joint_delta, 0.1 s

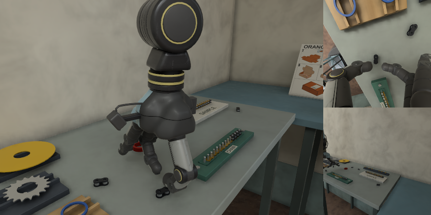R joints -23 38 8 131 -35 11 79, 483 237 899, 5 -1 -100, 96 -27 5, 22, tips 0 -24 158, 30 119 162, 0 22 160, -30 123 159. Torso joints 606. Camera 221 524 1159, 65 -70 -30, -74 -68 0

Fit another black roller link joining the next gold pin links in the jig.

R497503497499499497501501t500499500i500506494m500500500r500503497
